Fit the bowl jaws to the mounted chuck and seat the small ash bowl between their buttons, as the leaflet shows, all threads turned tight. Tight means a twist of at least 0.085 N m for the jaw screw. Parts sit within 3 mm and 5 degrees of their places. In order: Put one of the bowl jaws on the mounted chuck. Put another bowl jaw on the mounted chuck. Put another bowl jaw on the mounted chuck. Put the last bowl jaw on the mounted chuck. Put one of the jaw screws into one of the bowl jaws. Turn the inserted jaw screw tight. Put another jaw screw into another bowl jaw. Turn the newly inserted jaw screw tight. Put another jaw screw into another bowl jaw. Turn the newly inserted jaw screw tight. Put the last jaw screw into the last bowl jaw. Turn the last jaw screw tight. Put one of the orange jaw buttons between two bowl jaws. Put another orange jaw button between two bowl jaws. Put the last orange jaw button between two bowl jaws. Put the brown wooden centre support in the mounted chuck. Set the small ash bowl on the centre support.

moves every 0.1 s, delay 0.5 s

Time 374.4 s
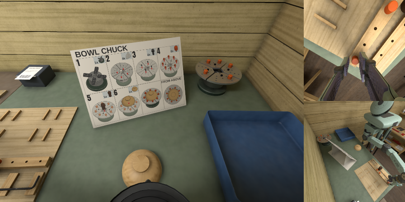C545 R329603291500600500555501417025e407558247 E498545

R500498500
R500489500
R502478501
R512473505
R526474510
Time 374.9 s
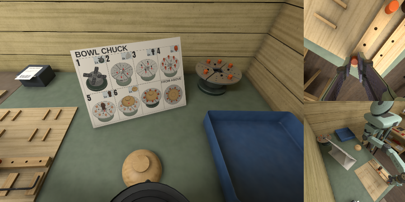C545 R329603291500600500556501417016e407559247 E498545

R541479514
R553482519
R559485521
R560487522
R562489523
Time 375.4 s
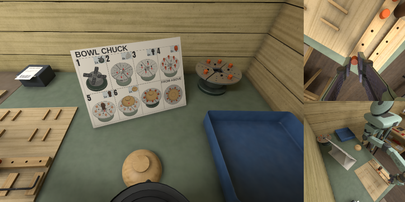C545 R332596292499600501556501417016e408555247 E498545

R562491523
R561492523
R560493522
R563493523
R562494523
